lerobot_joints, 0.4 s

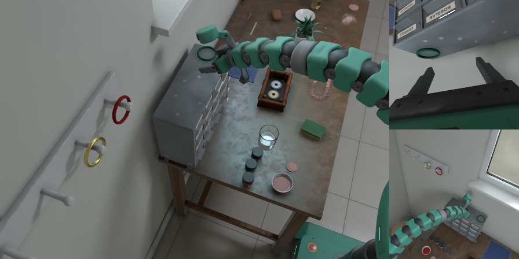R joints 21 17 -2 15 8 7 -9, 841 -262 1147, 73 -21 -65, 25 97 -3, 92. Torso joints 399. Camera 534 576 2069, 23 -50 -84, -92 -38 -2
{"j1.pos": 21.2, "j2.pos": 16.9, "j3.pos": -2.1, "j4.pos": 14.5, "j5.pos": 8.4, "j6.pos": 7.1, "j7.pos": -9.3, "grip.pos": 83, "t1.pos": 398.8}

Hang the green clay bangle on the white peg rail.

{"j1.pos": 25.2, "j2.pos": 21.2, "j3.pos": -1.7, "j4.pos": 9.5, "j5.pos": 3.7, "j6.pos": 10.3, "j7.pos": -2.6, "grip.pos": 83, "t1.pos": 398.8}
